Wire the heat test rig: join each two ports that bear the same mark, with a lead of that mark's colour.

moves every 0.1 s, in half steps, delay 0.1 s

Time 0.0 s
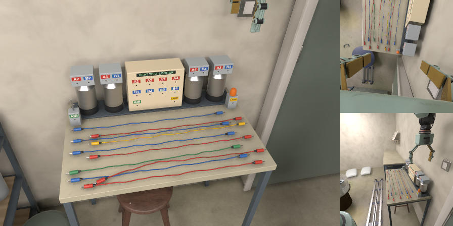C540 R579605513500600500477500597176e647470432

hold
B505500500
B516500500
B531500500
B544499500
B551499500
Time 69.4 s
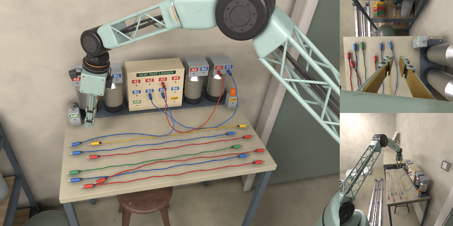C540 R430689456479598497487500599023e547564414

R442536466500464504500
R448532466498470504500
R454526472498476502500
R466518482500486504500
R476512488500494504500
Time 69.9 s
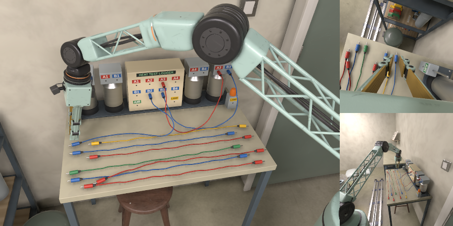C540 R417697447481598491459500591024e537578413

R490504494
R496502498
R500500498
hold
hold
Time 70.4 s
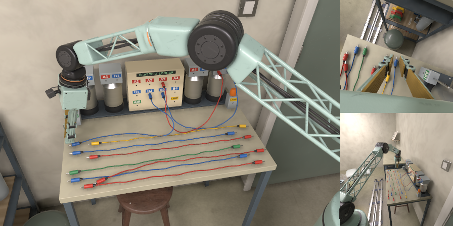C540 R414698446480597491458500591024e536579413

hold
R508508504
R516518510
R522528512
R522532512
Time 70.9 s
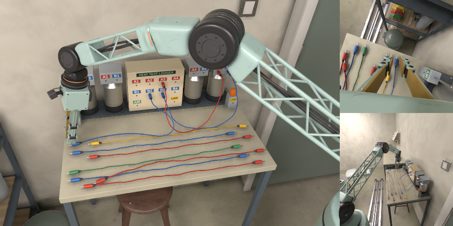C540 R416700447479597491458500591023e537578414

R518530508
R512522506
R506514502
R502506502
hold
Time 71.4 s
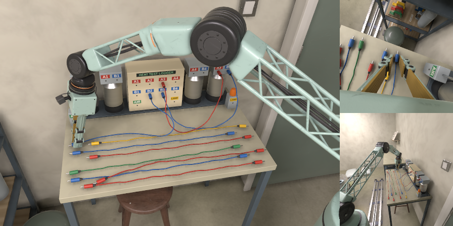C540 R420706449479597490458500591023e538577415

R500500500500500500476
hold
hold
hold
R500498500
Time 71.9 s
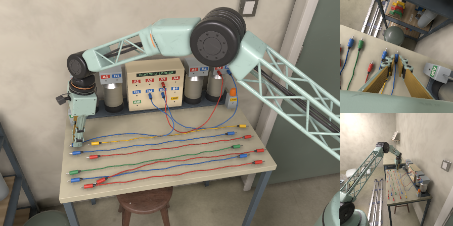C540 R420707449479597490458500591013e538578415

R500486500
R500472502500502500500
R502464502500510498500
R504464502500522498500
R506462504500530500500
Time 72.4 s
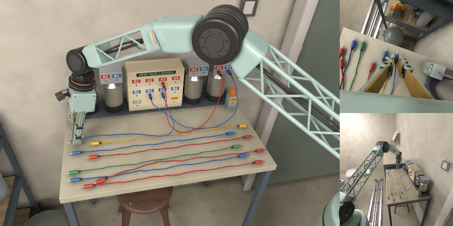C540 R420702449479597491461500592012e539575415

R508458508500536500500
R508458510500538498500
R510460510500538498500
R510462510502538498500
R510462512502538500500
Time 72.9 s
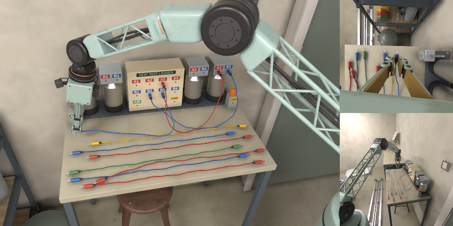C540 R423690452477597499497501600012e544565411

R510464512502538500500
R512468512500538498500
R512466512500538498500
R512466514500538498500
R510468516500538500500
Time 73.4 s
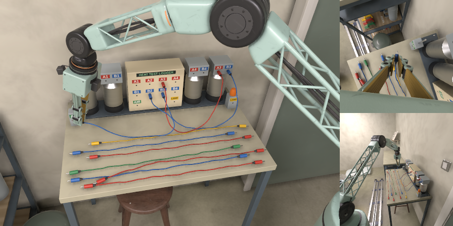C540 R426680455479597507532500595012e548559408

R510470518502538500500
R512470520502538498500
R512470520500538498500
R510472524500538498500
R510472526500538500500
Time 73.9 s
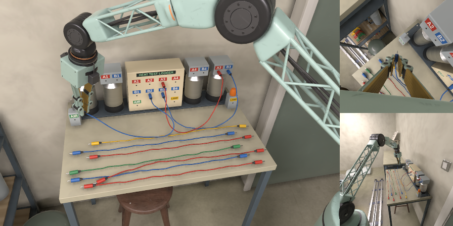C540 R428673460482597513561500579012e549557407

R508476526502538500500
R508474528502538500500
R508478532502538498500
R506478536500538498500
R502482538500538498500
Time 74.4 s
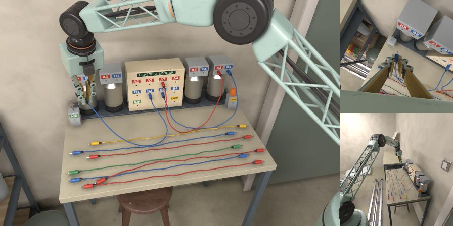C540 R431666467488597519585500552012e548559409

R502484538502536500500
R500492536502530500500
R498492534502524500500
R494500530502514500500
R494500524
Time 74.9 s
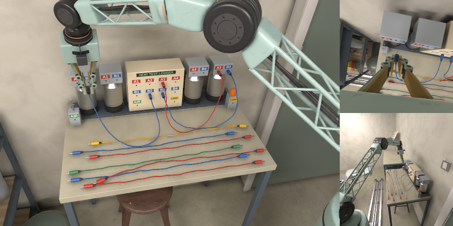C540 R431662477494598521597500524012e544567414

R496500514
R498502506500500500500
hold
hold
hold
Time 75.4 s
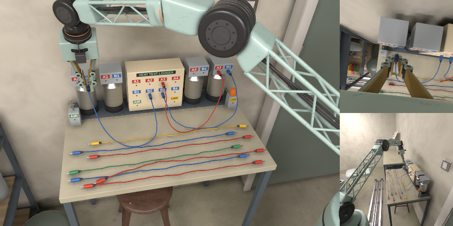C540 R430662481495597522598500522012e542571416

R498500508
R496500518
R496500522
R496500520
R496500520
R496502524
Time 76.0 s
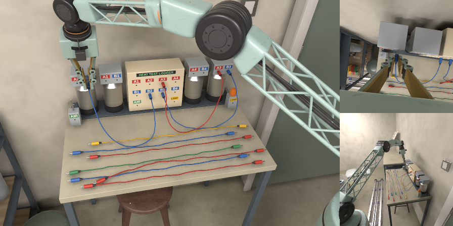C540 R429662485495598521598500522012e540576419

R496502526
R494502526
R496502520
R496502514
R498502506
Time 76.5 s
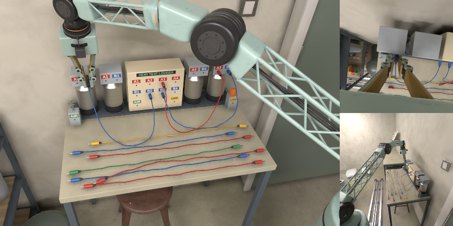C540 R428662488496598520598499522012e539580421

R498502500
R500502500
hold
hold
R500500502
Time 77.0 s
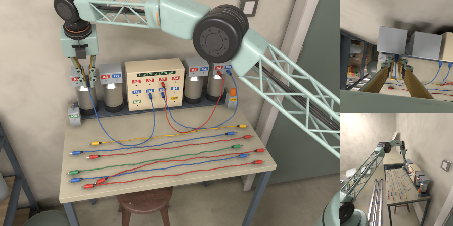C540 R428662488495598521598500522012e540577420

R500500500500502500511
hold
hold
hold
R500498498
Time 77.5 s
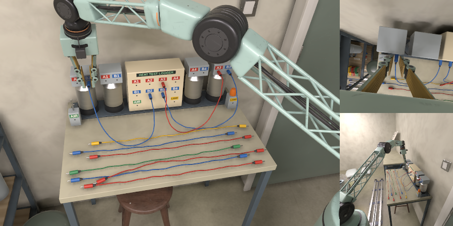C540 R428662488495598521598500521024e540578420

R502488496
R502474492502498500500
R502462482502490500500
R500458472500480500500
R500462460500472502500
